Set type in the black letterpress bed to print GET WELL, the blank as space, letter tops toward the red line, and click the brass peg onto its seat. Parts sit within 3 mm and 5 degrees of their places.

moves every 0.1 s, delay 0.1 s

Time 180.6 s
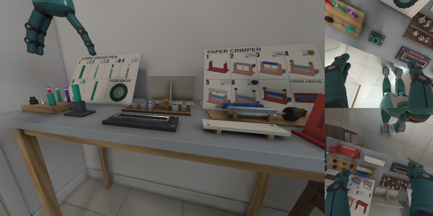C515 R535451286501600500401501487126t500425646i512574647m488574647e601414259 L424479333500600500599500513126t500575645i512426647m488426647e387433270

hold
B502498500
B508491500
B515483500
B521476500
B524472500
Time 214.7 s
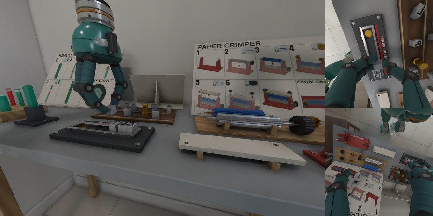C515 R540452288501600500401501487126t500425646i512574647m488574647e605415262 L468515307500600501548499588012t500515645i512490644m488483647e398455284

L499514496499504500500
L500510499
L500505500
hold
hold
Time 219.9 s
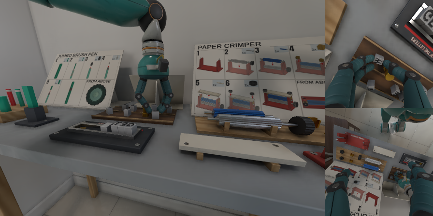C515 R539451288501600500401501487126t500425646i512574647m488574647e605413262 L493522331501600500406501467018t500518645i512482646m488483647e426454297

L500503500t500495499i500504499m500505499
L500502500t500492497i500506498m500506498
hold
L500500500t500493497i500507498m500504499
L500497500i500508498
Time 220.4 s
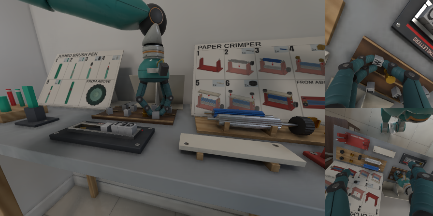C515 R539451288501600500401501487126t500425646i512574647m488574647e605413262 L493523331501600501406501467012t500515645i512483646m488491645e427455298

L500492500e501492499
L499483499500499500500t500494498
L497477497500496500500
L491477492500487500500
L483480486500477501500
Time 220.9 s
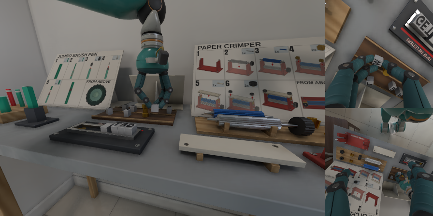C515 R539451288501600500401501487126t500425646i512574647m488574647e605413261 L492516330501600501407501462011t500515644i512482647m488492645e426451297

L473487477500466501500i500510497e472483488
L466494470500456500500e463483483
L463498467500451500500e459488480
L463500467499450500500e461490478
L467502471499455500500e468491479
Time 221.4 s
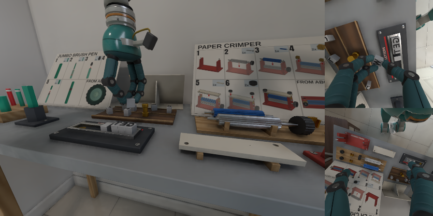C515 R539451288501600500401501487126t500425646i512574647m488574647e605414262 L473511313500600501468501405011t500515644i512482647m488492645e404442286

L473504476499463500500e473494481
L482511484499474500500e482499488
L489517491499485500500
L496516496499493500500
L499511499
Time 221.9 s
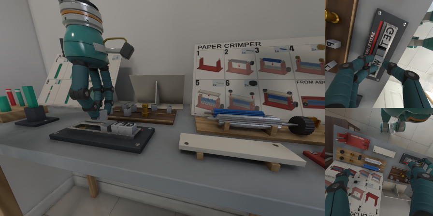C515 R539451288501600500401501487126t500425646i512574647m488574647e605413262 L464517305500600500510500401011t500515644i512482647m488492645e396442281

L500505500
hold
hold
hold
L499501500502501500500
L497502500505501499500
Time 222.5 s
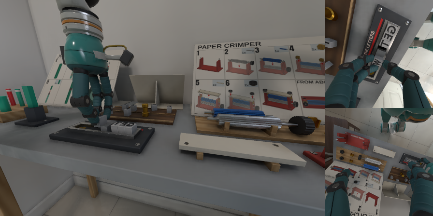C515 R539451288501600500401501487126t500425646i512574647m488574647e605413262 L464518305500600500510500401011t500515644i512482647m488492645e396443281

L495502499507501499500
L497503499506501499500
L500504500
L501505500
L502505499
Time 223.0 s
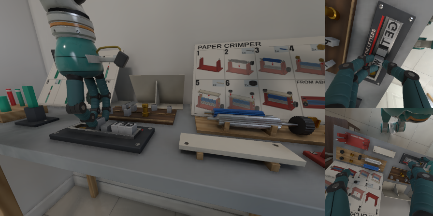C515 R539451288501600500401501487126t500425646i512574647m488574647e605413262 L463521305502600509509509401011t500515644i512482647m488492645e393443280

L503503499t500495499i500511496
L504501499
L505501499
L505500499
L505500499
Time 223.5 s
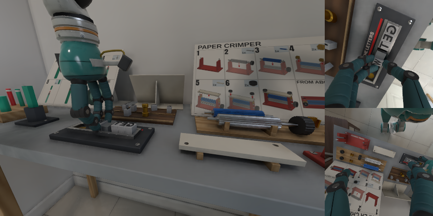C515 R539451288501600500401501487126t500425646i512574647m488574647e605413262 L465522305502600509509508401011t500515645i512483647m488492645e394444281

L505500499
Lt500493498m500501500
L501500500
hold
hold
Lt500497499i500506498
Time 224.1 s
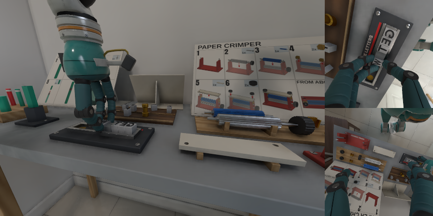C515 R539451288501600500401501487126t500425646i512574647m488574647e605413262 L467522304502600509509508401011t500515645i512483647m488492645e396444282

L500499500t500500499i500501500
L500495500t500502500i500499500m500498500
L501491501t500503500i500497500m500496500
L501487505500502500500t500503500i500496500m500495500
L501487511499505500500t500507500i500492500m500488501
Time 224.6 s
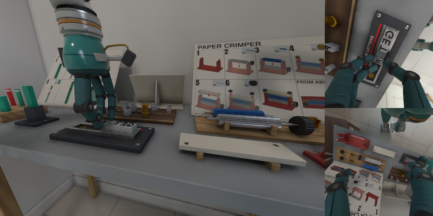C515 R539451288501600500401501487126t500425646i512574647m488574647e605413262 L467518305502600509508508401017t500519645i512480647m488489644e396442281

L503491523499510500500t500509500i500493500m500486502
L505497534498514501500i500496500m500488502e513502510
L506500544498519501500
L507500550498522501500
L507500552498523502500m500498500
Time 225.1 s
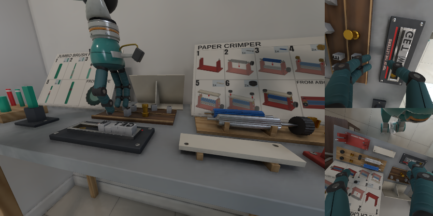C515 R539451288501600500401501487126t500425646i512574647m488574647e605413262 L469516322503600505482505402036t500527646i512474647m488475647e401444285

L507500552498523502500
L506501545499520501500e530509515
L505500537500517501500
L504500526500512501500
L502502515500507501500
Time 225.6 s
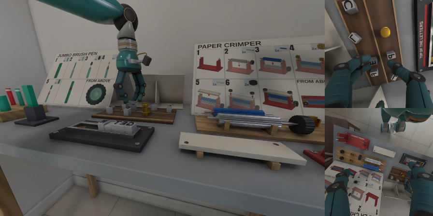C515 R540452288501600500401501487126t500425646i512574647m488574647e605415262 L472516345501600500448500414037t500528646i512474647m488474647e417451293

L500503506
L500503502
L500502500
hold
hold
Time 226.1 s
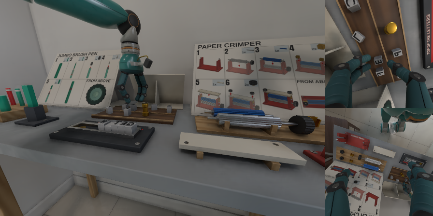C515 R540452288501600500401501487126t500425646i512574647m488574647e605415262 L472518348500600500445500417037t500528646i512474647m488474647e421453294

L500504500t500496500i500505500m500504500
L501509500501499500500t500488500i500512500m500512500
L501513500t500491500i500509500m500509500
L500513501t500496499i500504499m500503499
L500510500t500497500i500504499m500503500
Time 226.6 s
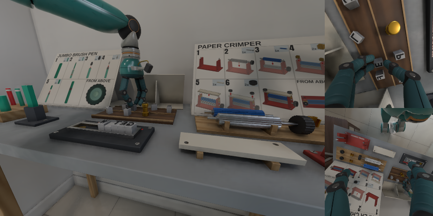C515 R540452288501600500401501487126t500425646i512574647m488574647e605415262 L473523348500600501446501416019t500518645i512483647m488482646e421455295

L500505500t500497499
L500502500t500494499i500505499m500505499
L500502500t500492497i500506498m500507497
hold
L500500500t500492498i500504499m500508498
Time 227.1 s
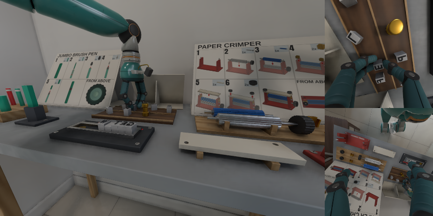C515 R540452288501600500401501487126t500425646i512574647m488574647e605415262 L473524348500600501446501416013t500516645i512489645m488483646e421456295

L500496500t500493498m500508498
L500492500
L500485500500501500500i500501500m500511497
L499480499500504500500
L498483495500511500500e495489497
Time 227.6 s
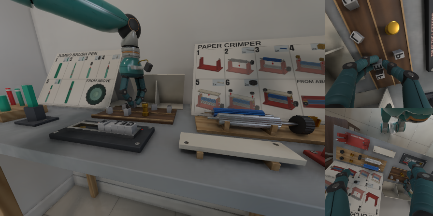C515 R540452288501600500401501487126t500425646i512574647m488574647e605415262 L472518348500600501443501418011t500515645i512492645m488482647e420453294

L497489490500520500500e492491496
L496495485500532500500e486497495
L494498482499541500500e484499494
L493500479499546500500e481501493
L494500477499549500500e482502493
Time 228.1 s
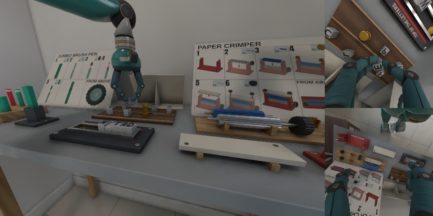C515 R539451288501600500401501487126t500425646i512574647m488574647e605413262 L470514340500600501405501468011t500515645i512492645m488482647e412451293

L493500477499550500500e482500492
L493499478500550500500e483500492
L493499478500550500500e485501493
L493501477499549500500e484502492
L494500477500550500500e485501492
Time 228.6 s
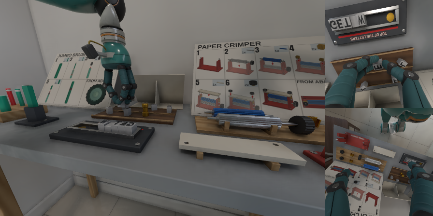C515 R540452288501600500401501487126t500425646i512574647m488574647e605415262 L467515328500600500413500550011t500515645i512492645m488482647e405452288

L494500477500550500500e486502492
L493500477500550500500e486503492
L493500478500550500500e487503492
L493499478500550500500e487500491
L493500478499547501500i500501500m500512496e488502492
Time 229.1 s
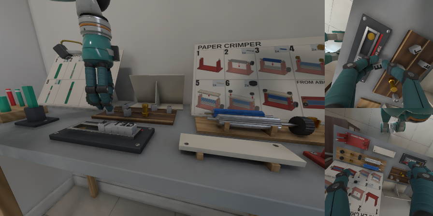C515 R539451288501600500401501487126t500425646i512574647m488574647e605413261 L463515316500600501492499600011t500515645i512492645m488482647e396452284

L494500481500541500500e491502493
L496501485500533500500e492501494
L497503491500522500500e495500496
L499507495499512500500i500499500m500510496e497504499
L500509498499505500500t500495498e499505501
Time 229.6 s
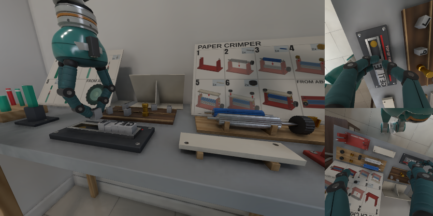C515 R540452288501600500401501487126t500425646i512574647m488574647e605415262 L461517307500600501552499586010t500515645i512493644m488483647e391454279

L500508499
L500505500m500511496
Lt500493498i500501500
hold
Lm500511496
